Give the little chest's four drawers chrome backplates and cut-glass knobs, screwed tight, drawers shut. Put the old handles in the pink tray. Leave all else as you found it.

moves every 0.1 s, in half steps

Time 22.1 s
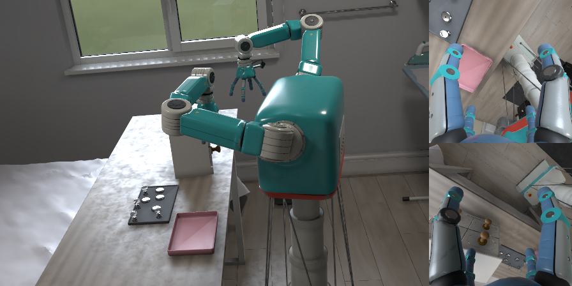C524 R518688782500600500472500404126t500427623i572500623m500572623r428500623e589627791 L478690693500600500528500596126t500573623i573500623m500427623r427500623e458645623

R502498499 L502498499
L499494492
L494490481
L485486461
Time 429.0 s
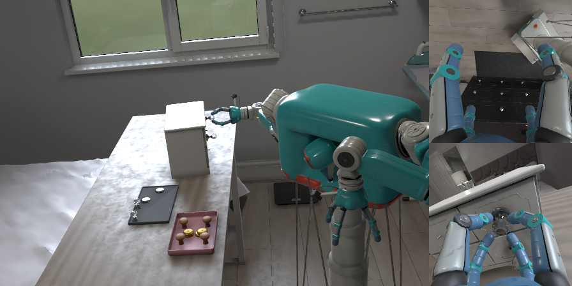C524 R478723816400500493496586551034t500476623i524500622m500523623r477500623e554723752 L570699535502600499431501572126t500573623i573500623m500427623r427500623e635668510

R501500504619500510500
R501500504619500510500
R503500503618500508500m500501500
R503498503619500510500
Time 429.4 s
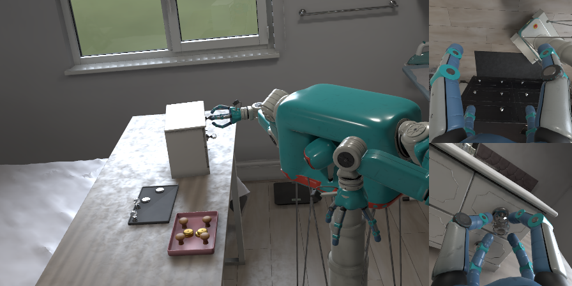C524 R478723816400500493493526596036t500475623i524500623m500524623r475500623e552724751 L570699535502600500431501572126t500573623i573500623m500427623r427500623e635668510

R501498504619500510500
R501500504619500510500
R501498504619500510500
R501500504619500510500t500503500i498500500m500497500r502500500
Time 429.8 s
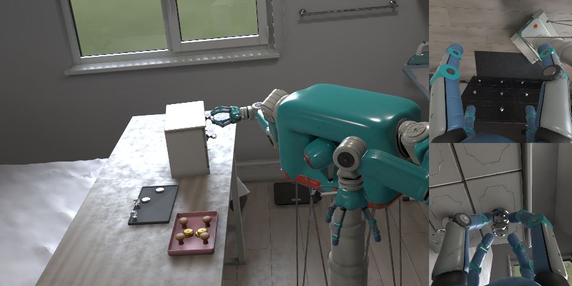C524 R478723816400500493495432573036t500475623i524500623m500525623r475500623e549725751 L570699535502600500431501572126t500573623i573500623m500427623r427500623e635668510

R501500504619500510500t500503499i496500499m500495499r505500499
R503500503610500508500t500502500i498500500m500497500r502500500
R501500504567500506500t500504500i496500500m500496500r504500500
Ri497500501m500496501r503500501
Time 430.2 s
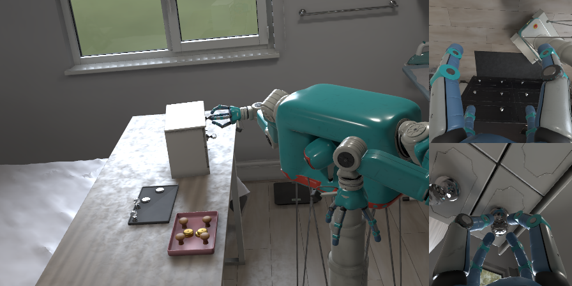C524 R478723816400500493499402520030t500478623i522500623m500521623r478500623e548725750 L570699535502600500431501572126t500573623i573500623m500427623r427500623e635668510

Rt500504500i496500500r504500500
Rt500504500i496500500m500495500r504500500
Rt500499500i495500500r505500500
Rt500502499i496500499m500495498r504500499
Rt500506497i492500496m500490495r510500495
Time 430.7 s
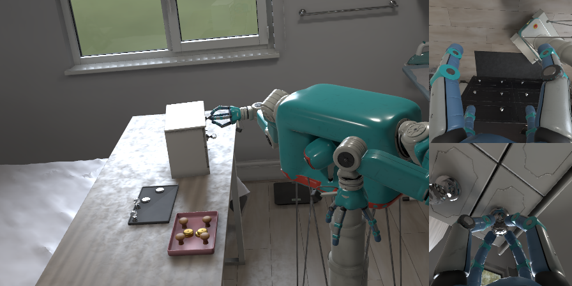C524 R478723816400500493499402520024t500481623i518500623m500518624r481500624e548725751 L570699535502600500431501572126t500573623i573500623m500427623r427500623e635668510

Rt500512494i486500492m500484491r516500491
R499500504497500499500t500514493i482500489m500480488r520500488
R499500504479500499500m500481489r519500489
R499500504459500497500
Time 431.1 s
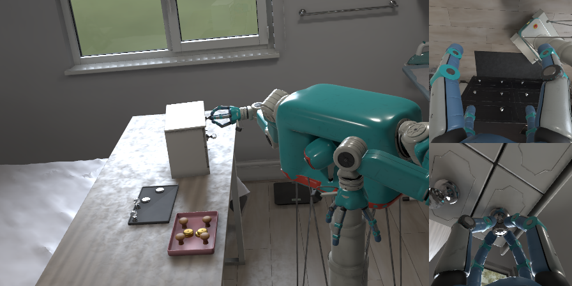C524 R478723816400500493498405530021t500482622i516500622m500516622r483500622e548725751 L570700535502600500431501572126t500573623i573500623m500427623r427500623e635668510

R499500504450500495500i483500491
R499500504448500496500t500514493i480500489m500479488r521500488
R499500503449500498500t500516491i478500487m500477486r523500486
R499500503448500496500t500518490i475500485m500474484r526500484
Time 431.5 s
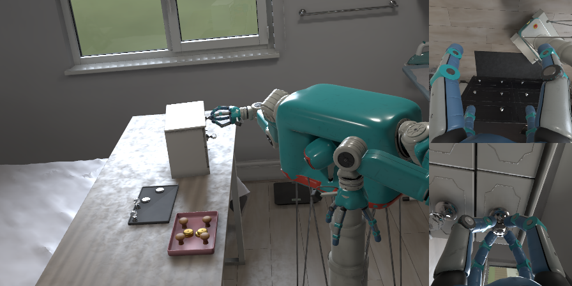C524 R478723816400500493496422563020t500483622i516500622m500516622r483500622e549725751 L570699535502600500431501572126t500573623i573500623m500427623r427500623e635668510

R499500503448500496500
R499500503448500496500
R499500504448500496500i476500485
R499502503448498496500
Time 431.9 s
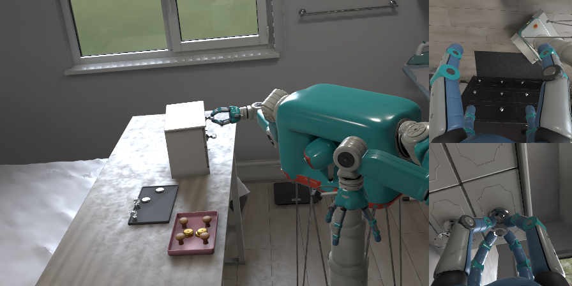C524 R478723816400500493494452587020t500483622i516500622m500516622r483500622e550724751 L570700535502600500431501572126t500573623i573500623m500427623r427500623e635668510

R499502503446500496500
R499500503448500496500
R501500502448500496500
R499500503448500496500
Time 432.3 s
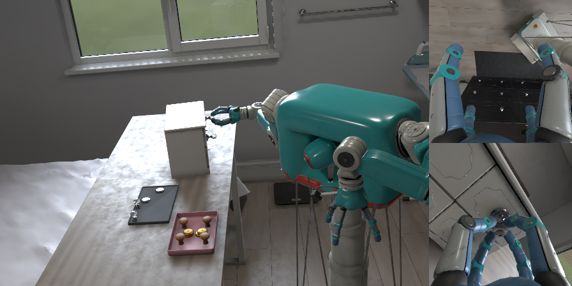C524 R478723816400500493493488599020t500483622i516500622m500516622r483500622e551724751 L570699535502600499431501572126t500573623i573500623m500427623r427500623e635668510

R499500503448500496500
R501500502448500496500
R501500502446498496500e494510489
R501500502449498498500
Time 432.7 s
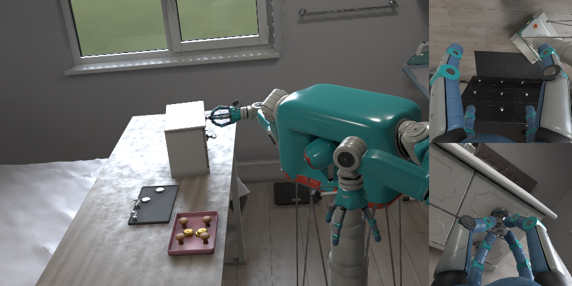C524 R478723816400500493493527596020t500483622i516500622m500516622r483500622e551724751 L570699535502600499431502572126t500573623i573500623m500427623r427500623e635668510

R501500502461500498500
R501500502476500497500
R501500502480500498500
R501500502481500500500
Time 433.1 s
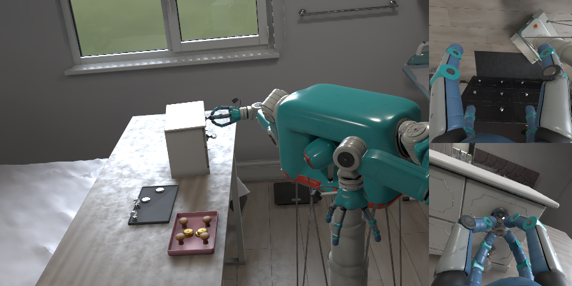C524 R478723816400500493494544590020t500483622i516500622m500516622r483500622e551724751 L570699535502600499431501572126t500573623i573500623m500427623r427500623e635668510

R501498504504500501500
hold
L504498501
Ri477499485m499474484r526499483
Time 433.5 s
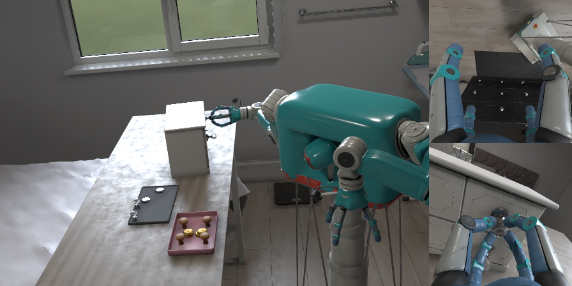C524 R478723816400500493494541591020t500483622i516500622m500516622r483500622e551724751 L570700535502600499431502572126t500573623i573500623m500427623r427500623e636668510

hold
Rt500516491i478499487m499476486r525499485
R501500502t500514493i482499490m499479488r522499487
R499500503t500509496i488499494m499486493r515499493
Rt500503499i496500498m500495498r505500498
Rt500499500i501500500m500501500r499500500
Rt500498500i502500500m500502500r498500500
Rt500497500i503500500m500503500r497500500
Rt500496500i505500500m500505500r496500500
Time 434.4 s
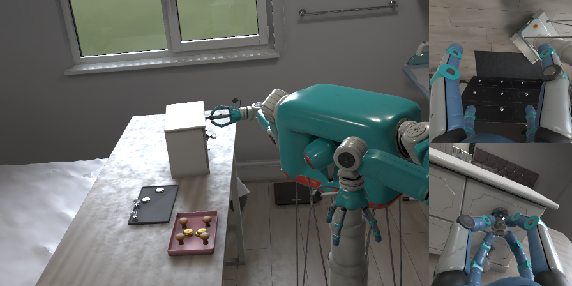C524 R478723816400500493494541591025t500480622i518500622m500519623r480500623e551724751 L570700535502600499431501572126t500573623i573500623m500427623r427500623e636668510

R499502503t500494500i507500501m500507500r494500500
Rm500506500
Rr497500500 L503498503
hold
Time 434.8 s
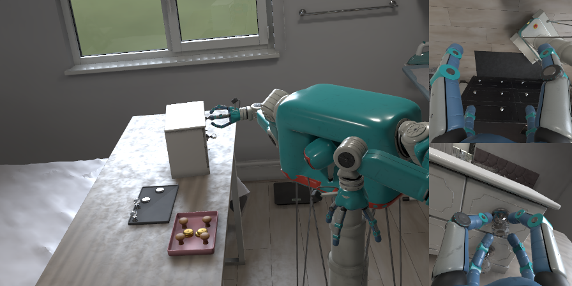C524 R477723816400500493494541591038t500475622i525500623m500525623r475500623e551724751 L570700535502600499431501572126t500573623i573500623m500427623r427500623e636668510

R506500504t500496500i505500500m500504500r496500500
R512500505
R523500505t500497500m500504500r496500500
R535498505t500498500
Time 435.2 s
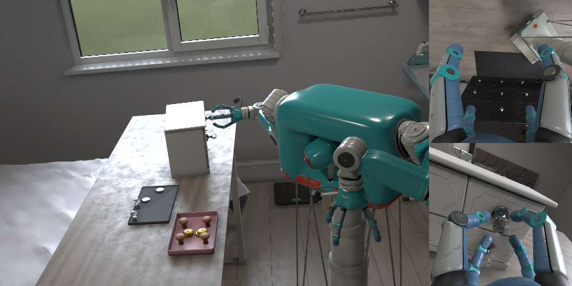C524 R480723816400500493494541591045t500471622i529500623m500529623r471500623e552724751 L570700535502600500431501572126t500573623i573500623m500427623r427500623e636668510

R542500507t500499500
R538500507t500499500
R529500505t500500501
R516500505
